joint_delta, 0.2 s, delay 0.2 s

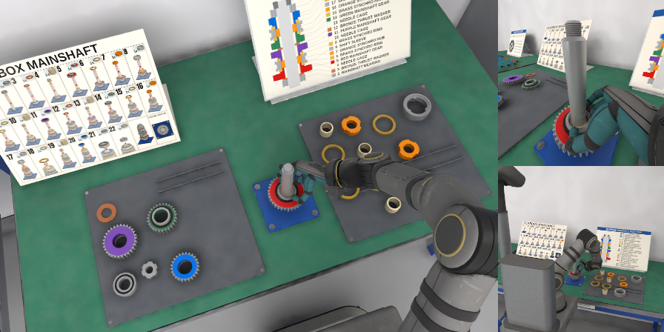R joints 49 43 30 109 58 44 -73, 478 17 63, -19 69 -70, 96 26 -1, 24, tips 12 14 92, 13 64 92, 5 38 53. Torso joints 508. Base. Camera 151 165 983, 41 -9 -91, -31 -95 -5

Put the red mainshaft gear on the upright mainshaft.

R499507499499501495494485t501511497i502489497m500500500
